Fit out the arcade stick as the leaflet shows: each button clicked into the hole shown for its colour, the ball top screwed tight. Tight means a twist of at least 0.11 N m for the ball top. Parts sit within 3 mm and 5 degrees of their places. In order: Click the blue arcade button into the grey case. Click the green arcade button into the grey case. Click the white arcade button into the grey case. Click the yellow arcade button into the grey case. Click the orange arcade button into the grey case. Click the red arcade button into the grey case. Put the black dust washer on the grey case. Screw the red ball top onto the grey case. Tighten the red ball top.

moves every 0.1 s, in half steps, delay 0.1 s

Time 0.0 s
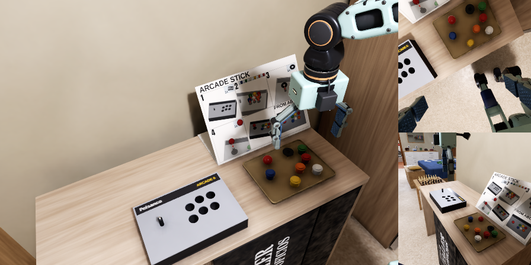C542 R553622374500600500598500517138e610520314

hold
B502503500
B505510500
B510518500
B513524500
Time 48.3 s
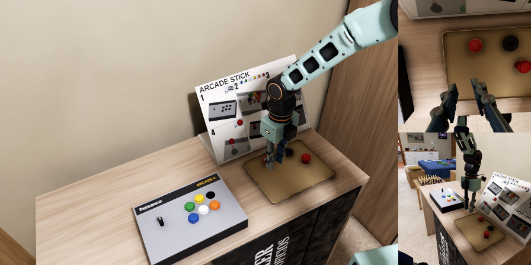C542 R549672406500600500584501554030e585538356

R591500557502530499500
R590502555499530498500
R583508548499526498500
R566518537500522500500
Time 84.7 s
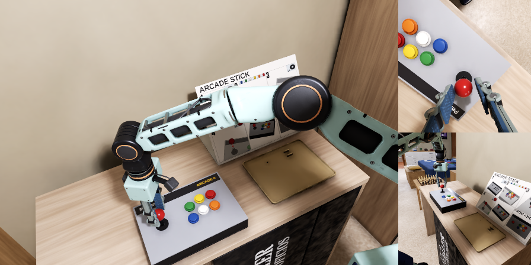C542 R454669359500600500482500402043e538575350

R500500500
hold
R501500497500504500500
R501500497500542500492
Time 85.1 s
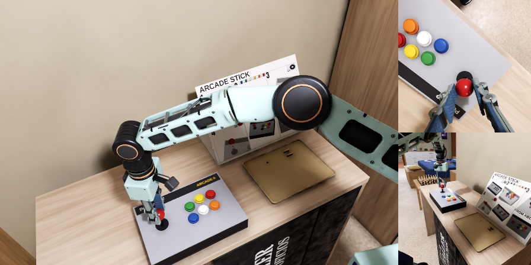C542 R454669360500600500482500402033e538574350

R501500497500584500500
R501500497500606500500
R501500497500610500500
R499500496502612499500
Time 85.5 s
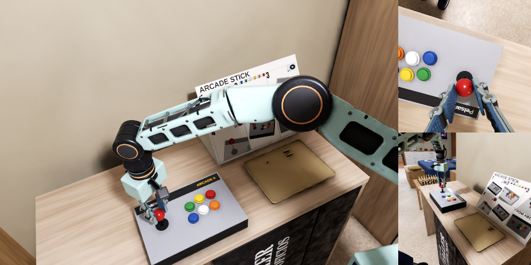C542 R454669360500600500428500430033e537572347

R499500496502612499500
R499500496500610500500
R499500496500610500500
R498500497500612500500
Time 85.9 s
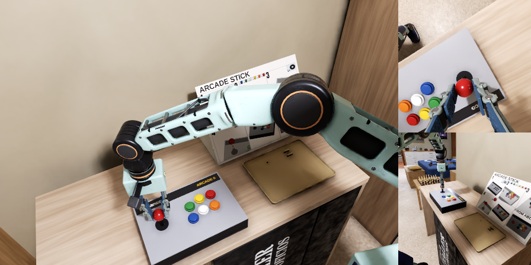C542 R455669360500600500400500506033e536570343

R498500497500612500500
R498500497500614500500
R498500497500612500500
R498500497502610499500
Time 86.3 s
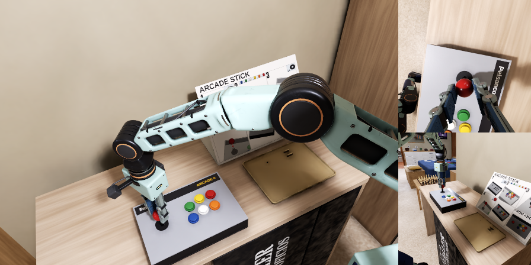C542 R455669360500600500437500578033e535569339

R498500497502614499500
R498500497500612500500
R498500497501610502500
R498500497501612502500
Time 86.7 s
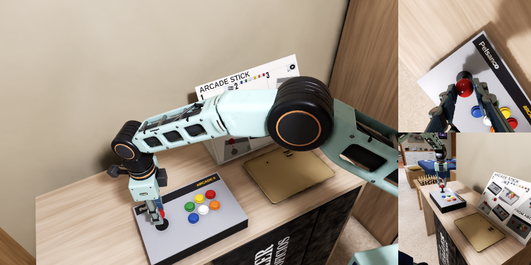C542 R455669360500600500515500599033e533568334

R496502498502612499500
R497502499502610499500
R497500499502610499500
R497500499502612499500
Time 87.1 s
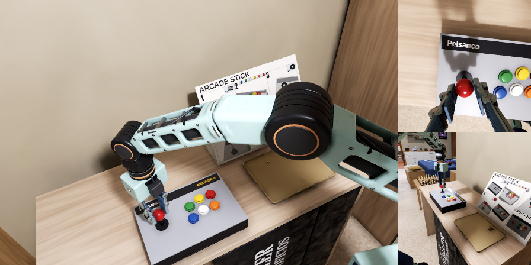C542 R455669359500600500577500564033e532569331

R499500498503612501500
R499500498503610501500
R499500498500610500500
R499500498500612500500
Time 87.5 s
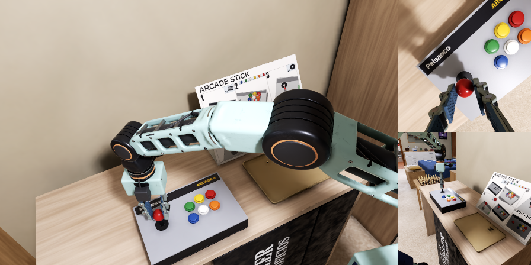C542 R454669359500600500597500476033e529569325

R499500498500612500500
R500500500502610499500
R500500500502610499500
R500500500502612499500
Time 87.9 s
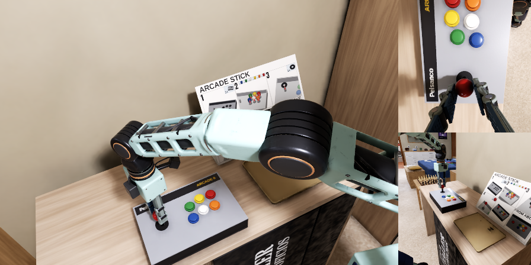C542 R454669359500600500548500412033e528571321

R499500498500608500500
R499500498502582499500
R501500497502554499500
R501500497500540500500
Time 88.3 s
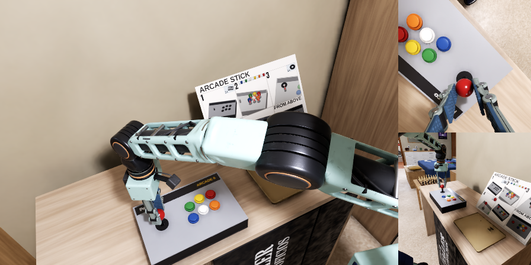C542 R454669359500600500480500402033e527572318

R501500497500536500500
R501502497502536499500e494510480
R502502499502534499500e484526458
R501500497500522500500e485526460
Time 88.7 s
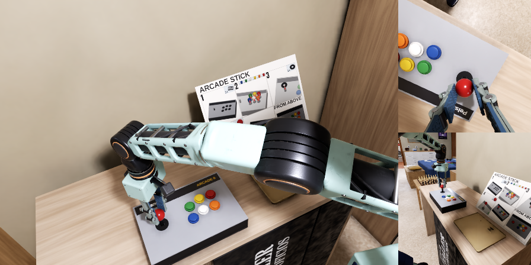C542 R454669360500600500454500411033e525575313

hold
hold
hold
R499500498500498500510
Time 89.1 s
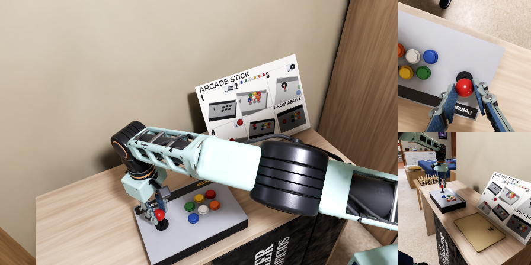C542 R454669360500600500448500415033e524576311

hold
hold
hold
R501500502500480500500
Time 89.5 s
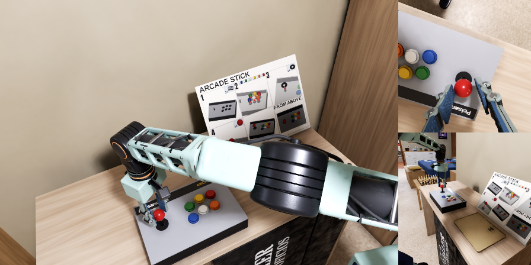C542 R454669359500600500448500414043e524576311

R501500502500436500500
R501500502500402500500
R500500500500392500500
R500500500500390500500
